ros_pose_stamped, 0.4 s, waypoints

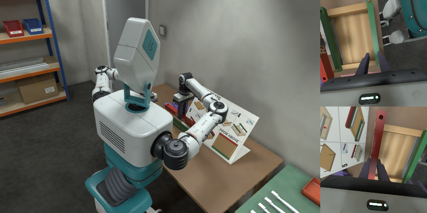R 471 59 136, 0 0 -100, -99 14 0, 24. L 289 166 130, -3 -17 -99, -99 15 0, 32. Base. Camera -429 -597 941, 61 57 -56, 70 -71 4
right_pose: {position: {x: 0.4710, y: 0.0594, z: 0.1360}, orientation: {x: -0.656, y: 0.754, z: 0.000, w: 0.001}}
right_gripper: {position: 0.0243}
left_pose: {position: {x: 0.2892, y: 0.1657, z: 0.1295}, orientation: {x: 0.649, y: -0.756, z: 0.056, w: 0.066}}
left_gripper: {position: 0.0321}
base: {forward: 0.0000, left: 0.0000, turn_left: 0.000}

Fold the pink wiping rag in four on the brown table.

right_pose: {position: {x: 0.4707, y: 0.0583, z: 0.1127}, orientation: {x: -0.656, y: 0.754, z: 0.000, w: -0.001}}
right_gripper: {position: 0.0122}
left_pose: {position: {x: 0.2891, y: 0.1656, z: 0.1295}, orientation: {x: 0.649, y: -0.756, z: 0.056, w: 0.066}}
base: {forward: 0.0001, left: 0.0000, turn_left: 0.000}
